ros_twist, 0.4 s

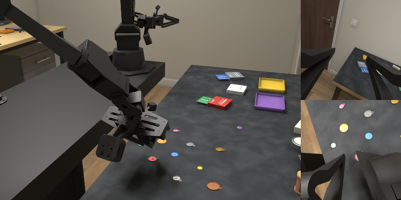R 344 -87 37, 9 48 -87, 98 -18 0, 23. L 204 675 203, 96 26 -8, 26 -96 7, 66. Camera 577 -705 430, -31 87 -39, 94 34 -1

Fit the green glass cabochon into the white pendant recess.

right_twist: {linear: {x: -0.085, y: 0.063, z: -0.011}, angular: {x: 0.18, y: -0.03, z: 0.25}}
right_gripper: {position: 0.023}
left_twist: {linear: {x: 0.000, y: 0.000, z: 0.000}, angular: {x: 0.00, y: 0.00, z: 0.00}}
left_gripper: {position: 0.066}
